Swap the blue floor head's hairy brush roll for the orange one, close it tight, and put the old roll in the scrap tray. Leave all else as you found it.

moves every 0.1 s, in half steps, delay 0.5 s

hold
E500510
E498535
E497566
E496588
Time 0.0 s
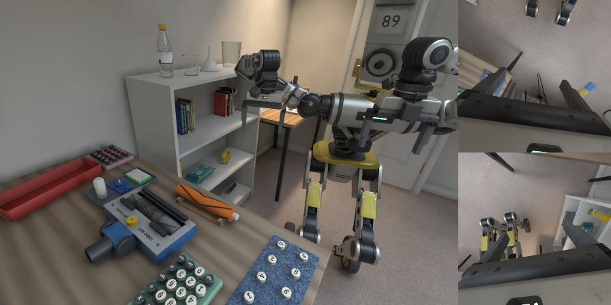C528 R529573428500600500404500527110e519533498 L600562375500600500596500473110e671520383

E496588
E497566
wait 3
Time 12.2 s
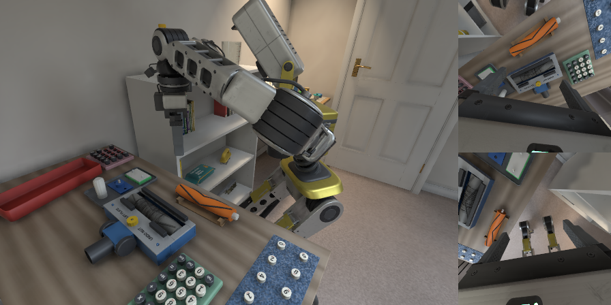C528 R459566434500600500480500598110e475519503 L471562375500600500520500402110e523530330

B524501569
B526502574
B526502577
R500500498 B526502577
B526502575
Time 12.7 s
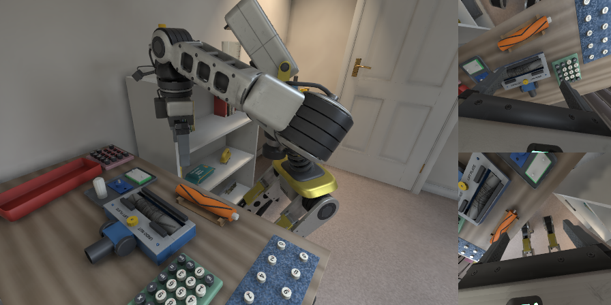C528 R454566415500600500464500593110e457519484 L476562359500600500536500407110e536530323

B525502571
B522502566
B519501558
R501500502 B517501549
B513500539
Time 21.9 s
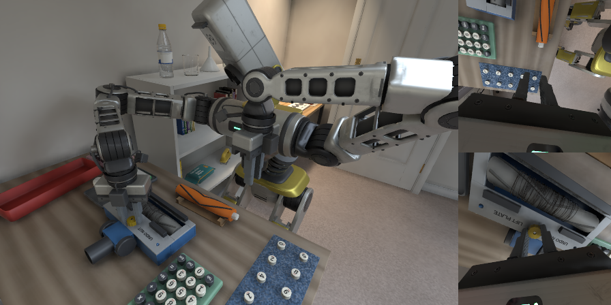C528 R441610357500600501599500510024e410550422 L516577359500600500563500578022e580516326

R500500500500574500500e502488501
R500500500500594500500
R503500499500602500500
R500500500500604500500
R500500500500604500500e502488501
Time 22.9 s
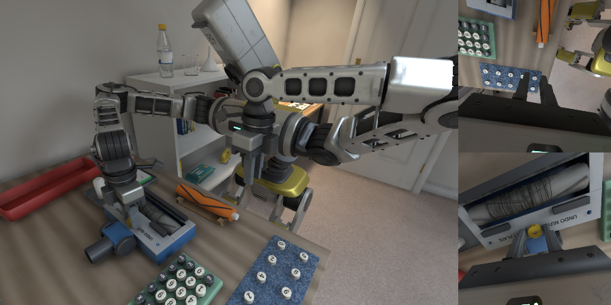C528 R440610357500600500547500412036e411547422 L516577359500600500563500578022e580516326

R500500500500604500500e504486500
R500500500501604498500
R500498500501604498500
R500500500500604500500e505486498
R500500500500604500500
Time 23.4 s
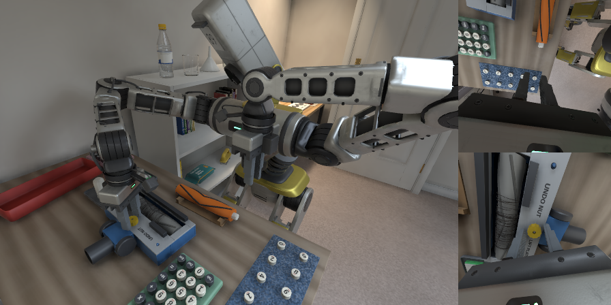C528 R441610357500600500463500407036e411545422 L516577359500600500563500578022e580516326

R500500500500602500500
R500500500501602498500e507482499
R500500500501604498500
R500500500500604500500
R500500500502604501500
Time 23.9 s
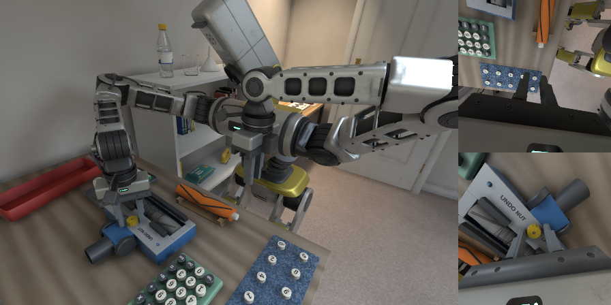C528 R441610357500600499402500478036e413541422 L516577359500600500563500578022e580516326

R500500500500604500500e508484497
R500500500500604500500
R500500500500604500500e510480498
R500500500500604500500
R500500500500602500500
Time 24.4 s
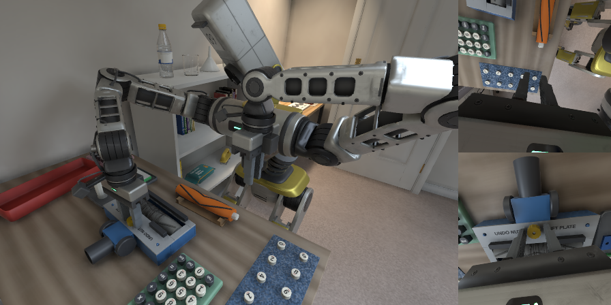C528 R440610357500600500434500575036e414537422 L516577359500600500563500578022e580516326

R500500500500602500500e512480496
R500500500500604500500
R500498500500598500500
R500500500500560500500e510486498
R500500500500522500500
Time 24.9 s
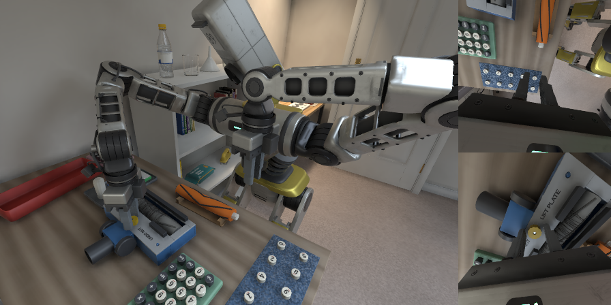C528 R440610357500600500515500599036e417533421 L516577359500600500563500578022e580516326

hold
hold
R500500500500476500464
R500500500500450500500
R498500499500426500500
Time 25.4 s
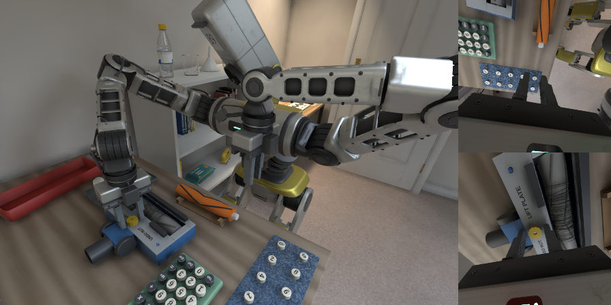C528 R440610357500600500573500569036e419528420 L516577359500600500563500578022e580516326

R500500500500408500500e490516504
R500500500500398500500
R500500500500396500500e490516502
R500500500500396500500
R500500500500396500500
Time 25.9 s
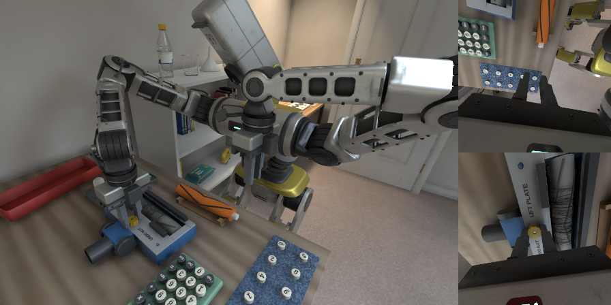C528 R441610357500600500547500589024e418531421 L516577359500600500563500578022e580516326

R500500500500396500500e492516503
R500500500500396500500
R500500500500396500500e492514503
R500500500500396500500
R500500500500396500500e492516503
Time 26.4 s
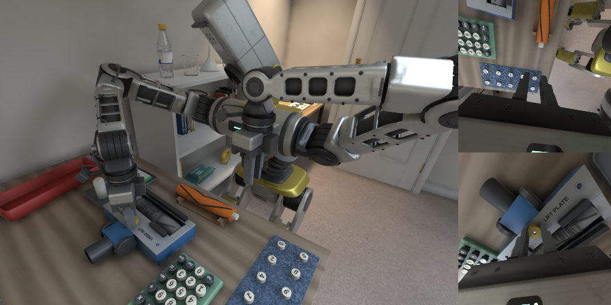C528 R441610357499600500454500589024e415536421 L516577359500600500563500578022e580516326

R499500502500398500500
R497500501500398500500e495512502
R497500501501396498500
R497500501500396500500e497508503
R497500501500396500500
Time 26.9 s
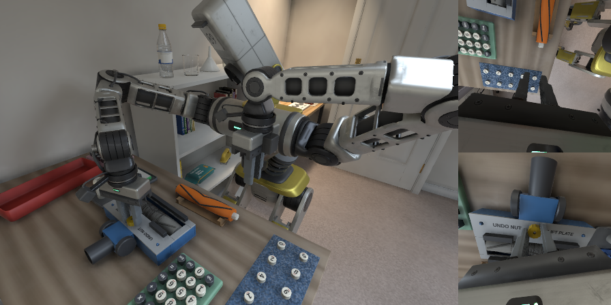C528 R441610357499600500400499502024e413540422 L516577359500600500563500578022e580516326

R497500501500396500500
R497500501500396500500e497508501
R497500501500396500500
R497500501500398500500
R497500501500398500500
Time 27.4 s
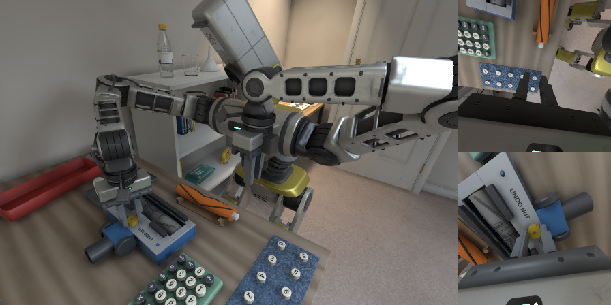C528 R441610357500600500434500425024e412543422 L516577359500600500563500578022e580516326

R498500499500396500500e498508499
R498500499500396500500
R498500499500396500500e497506501
R498500499500396500500
R498500499500396500500
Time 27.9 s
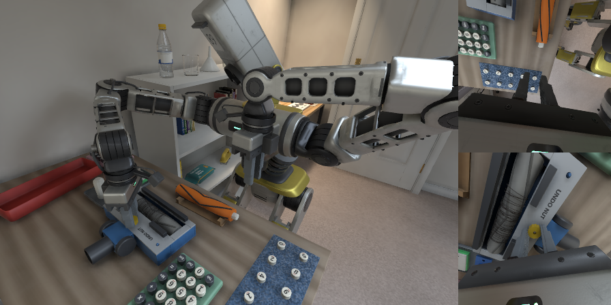C528 R441610357500600500525500403024e411547422 L516577359500600500563500578022e580516326

R498500499500396500500e499504502
R498500499500404500500
R498500499500440500500
hold
hold
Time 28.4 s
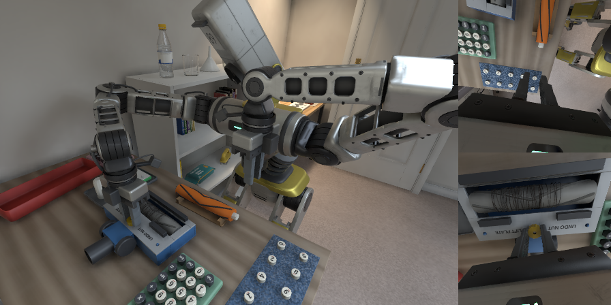C528 R441610357500600500594500466024e410549422 L516577359500600500563500578022e580516326

hold
R498500499499522502512
R498500499499548502500
R500500500500574500500e502488501
R500500500500594500500
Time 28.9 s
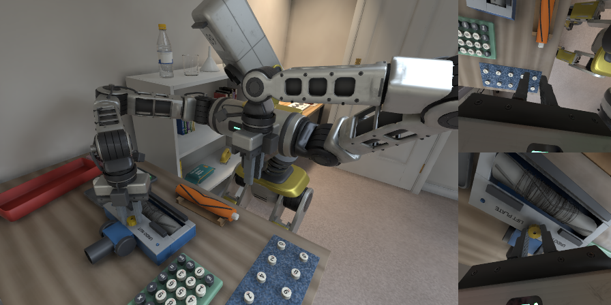C528 R441610357500600501599500512024e410550422 L516577359500600500563500578022e580516326

R500500500500602500500
R502502501500604500500
R502500501500604500500e502488501
R500500500500602500500
R500500500500602500500e504484502
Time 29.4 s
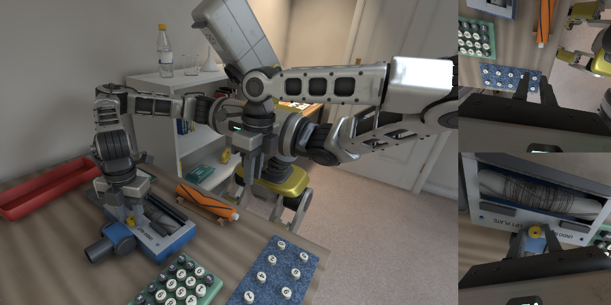C528 R440610357500600500588500452036e411548422 L516577359500600500563500578022e580516326

R500500500500604500500
R500498500500604500500
R500500500500604500500
R501500498500604500500e504484500
R501500498500604500500
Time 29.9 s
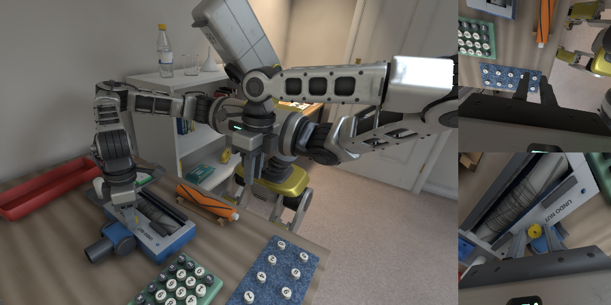C528 R440610357500600500521500402036e411546422 L516577359500600500563500578022e580516326

R500500500501604498500
R499500502501604498500e504486502
R499500502500604500500
R500500500500602500500
R501500498500602500500e505486498
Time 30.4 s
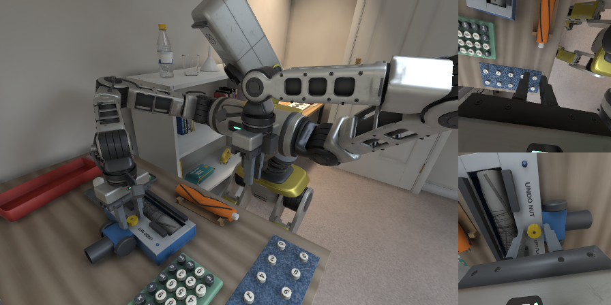C528 R441610357500600500430500428036e412543422 L516577359500600500563500578022e580516326

R500500500500604500500
R500500500500604500500
R500500500501604498500e508484497
R500500500501604498500
R500500500500604500500
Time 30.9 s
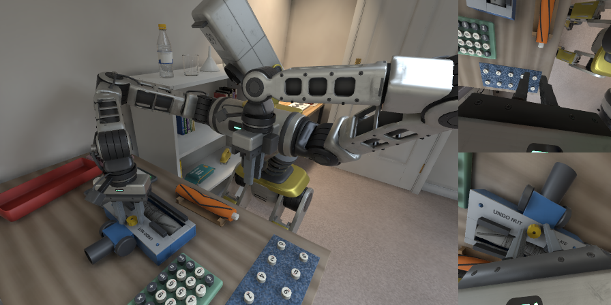C528 R440610357500600500401500516036e413540422 L516577359500600500563500578022e580516326

R500500500500604500500e510482498
R500500500500602500500
R500498500500602500500e512478496
R500500500500604500500
R500500500500604500500
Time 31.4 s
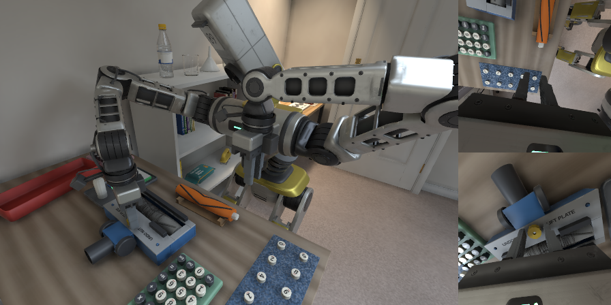C528 R440610357500600500458500591036e415536422 L516577359500600500563500578022e580516326

R500500500500596500500e512480496
R500500500500560500500
R500500500500522500500
hold
hold
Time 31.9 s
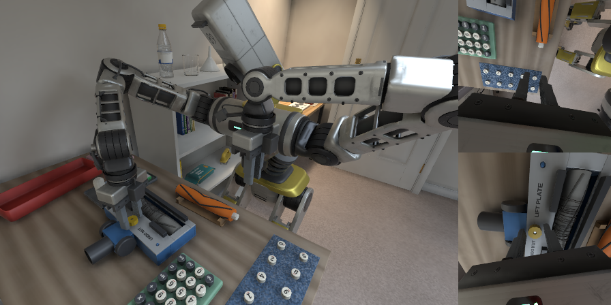C528 R440610357500600500551500586036e418531421 L516577359500600500563500578022e580516326

R500500500500478500464
R500500500500452500500
R500500500500426500500
R500500500500406500500e490516502
R500500500500398500500
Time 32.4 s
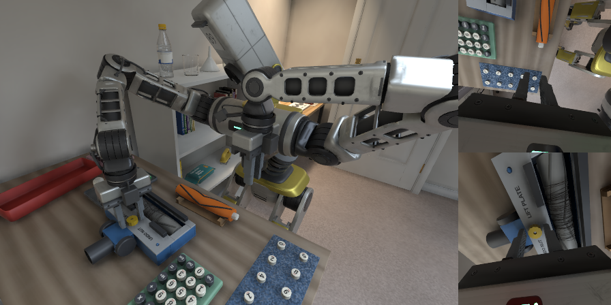C528 R440610357500600500573500569036e419529420 L516577359500600500563500578022e580516326

R500500500500396500500
R500500500500396500500e492516503
R500500500500396500500
R500500500500396500500
R500500500500396500500e492514503
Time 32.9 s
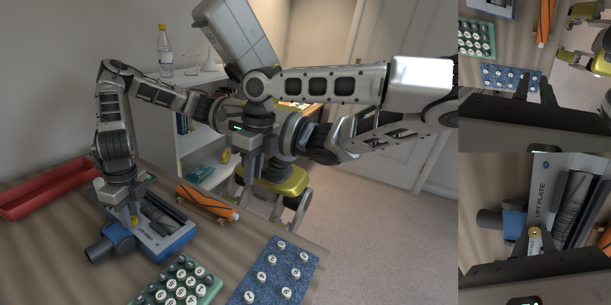C528 R441610357500600500510500599024e416533421 L516577359500600500563500578022e580516326

R500500500498398499500
R500500500498398499500
R500500500500396500500e495512502
R500500500498396499500
R500500500498396499500
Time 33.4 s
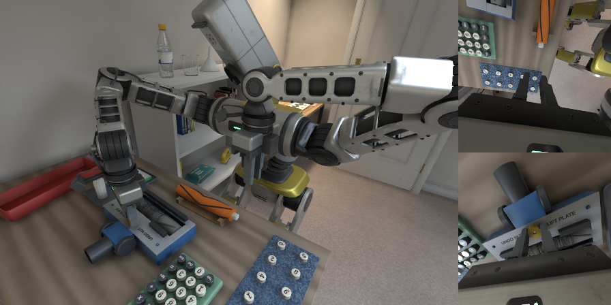C528 R441610357500600500424500565024e414538421 L516577359500600500563500578022e580516326

R497500501500396500500e494512504
R497500501500396500500
R497500501500396500500e497508503
R498500499500396500500
R498500499500396500500
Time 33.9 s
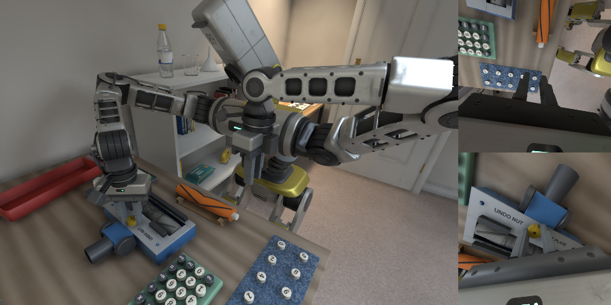C528 R441610357500600500404500474024e412542422 L516577359500600500563500578022e580516326

R497500501500396500500e497508501
R497500501500396500500
R497500501500398500500
R498500499500398500500e497508501
R498500499500396500500
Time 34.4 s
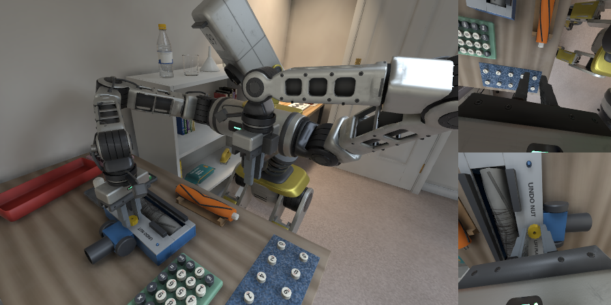C528 R441610357500600500468500405024e411545422 L516577359500600500563500578022e580516326

R498500499500396500500
R498500499500396500500e497506501
R498500499500396500500
R498500499500396500500
R498500499500404500500e499504502
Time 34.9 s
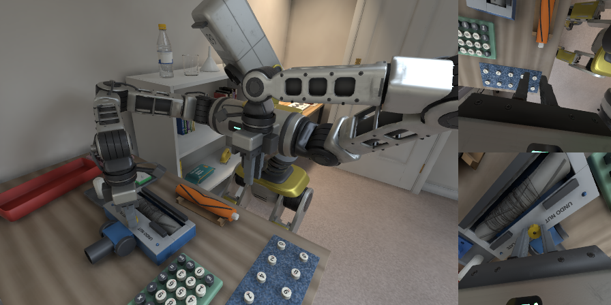C528 R441610357500600500560500420024e411548422 L516577359500600500563500578022e580516326

R498500499499440502500
R498500499499478502500
hold
hold
R498500499500522500512
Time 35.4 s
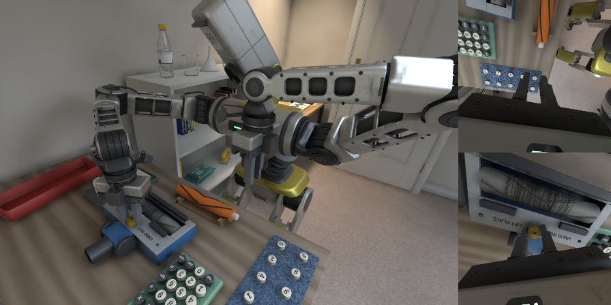C528 R441610357500600501600500502024e410550422 L516577359500600500563500578022e580516326

R498500499500548500500
R500500500500576500500
R502500501500594500500e502488501
R502500501500602500500
R500500500500604500500
